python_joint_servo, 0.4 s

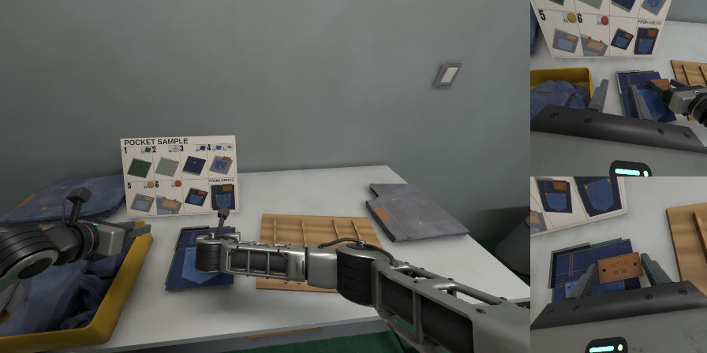R joints 50 2 -82 73 2 -74 -96, 547 40 853, 74 -6 -67, -8 -100 0, 75. L joints 33 65 -47 116 43 -42 -150, 515 240 976, 73 -31 -61, -39 -92 -1, 36. Torso joints 470. Base. Camera 127 -15 1361, 81 -15 -57, -18 -98 0
right.servo_j([0.879, 0.029, -1.429, 1.266, 0.043, -1.300, -1.674])
right.gripper.move(0.075)
left.servo_j([0.579, 1.126, -0.819, 2.021, 0.746, -0.728, -2.619])
left.gripper.move(0.036)
torso.move(0.470)
base.move(0.000, 0.000, 0.000)

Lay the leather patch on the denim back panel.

right.servo_j([0.905, -0.041, -1.420, 1.119, 0.059, -1.232, -1.697])
right.gripper.move(0.071)
left.servo_j([0.579, 1.127, -0.819, 2.021, 0.747, -0.726, -2.619])
